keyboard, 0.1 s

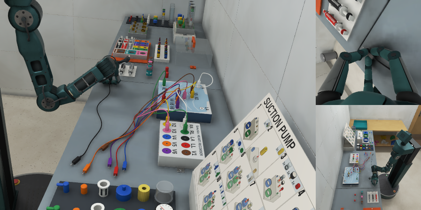R -166 687 1471, 0 81 59, 2 59 -81, 10, tips 0 -10 153, 13 8 152, -13 7 152. Base. Camera 705, 4 48 88, 100 -9 0

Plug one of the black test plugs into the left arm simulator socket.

> r3 s1 x10
